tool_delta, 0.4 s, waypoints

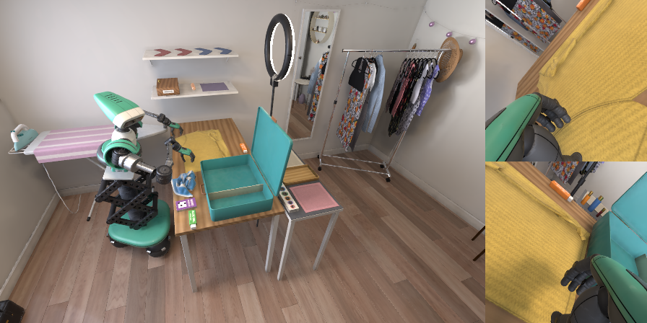R -412 1034 1468, 2 100 1, 96 -2 27, 39, tips 15 20 125, 21 74 125, 4 73 125, -12 74 122, -28 76 109. L -595 1035 1888, -2 98 19, -95 4 -32, 46, tips 15 -16 124, 21 -77 125, 4 -77 125, -12 -78 122, -28 -79 109. Base. Camera 1895, 1 58 82, 100 -2 0

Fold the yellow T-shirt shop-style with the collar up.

R500496564501500500501t500500500m500500500r500499500l500500500 L508512563500498500501t500500500m500500500r500499499l500501500 B500500500
